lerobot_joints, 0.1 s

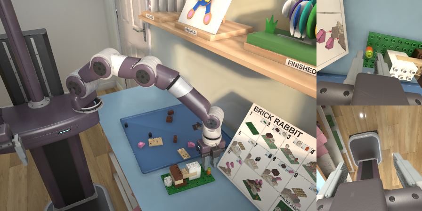R joints -18 5 4 125 0 45 18, 337 -97 260, 0 0 -100, 0 -100 0, 94. L joints 43 54 27 47 0 51 -50, 443 549 51, 0 0 -100, -12 -99 0, 26. Torso joints 676. Base. Camera 974 114 742, -78 34 -52, 43 90 -5
{"right_j1.pos": -18.2, "right_j2.pos": 4.8, "right_j3.pos": 4.3, "right_j4.pos": 125.4, "right_j5.pos": 0.0, "right_j6.pos": 45.5, "right_j7.pos": 18.2, "right_grip.pos": 100, "left_j1.pos": 43.1, "left_j2.pos": 54.5, "left_j3.pos": 27.4, "left_j4.pos": 47.1, "left_j5.pos": -0.3, "left_j6.pos": 51.0, "left_j7.pos": -49.9, "left_grip.pos": 27, "t1.pos": 676.2, "forward.pos": 0.0, "left.pos": 0.0, "turn_left.pos": 0.0}

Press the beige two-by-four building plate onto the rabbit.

{"right_j1.pos": -18.2, "right_j2.pos": 4.5, "right_j3.pos": 5.3, "right_j4.pos": 125.2, "right_j5.pos": 0.0, "right_j6.pos": 45.0, "right_j7.pos": 18.2, "right_grip.pos": 100, "left_j1.pos": 43.5, "left_j2.pos": 50.1, "left_j3.pos": 24.5, "left_j4.pos": 53.6, "left_j5.pos": -0.3, "left_j6.pos": 51.8, "left_j7.pos": -49.8, "left_grip.pos": 27, "t1.pos": 678.5, "forward.pos": 0.0, "left.pos": -0.1, "turn_left.pos": 0.0}
